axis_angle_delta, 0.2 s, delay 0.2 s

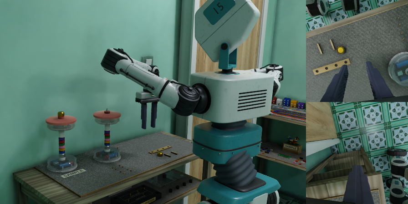R 420 -319 107, 0 0 -100, -98 18 0, 0. L 409 139 166, 0 0 -100, 0 100 0, 42. Base. Camera -855 1059 621, 78 -58 -21, -59 -81 3

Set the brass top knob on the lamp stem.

right position: 0.0 0.0 0.0; gripper: 0.0
left position: -2.0 -4.4 -6.9; rotation: -0.01 0.00 1.00 42.1
base: 0.0 0.0 0.0
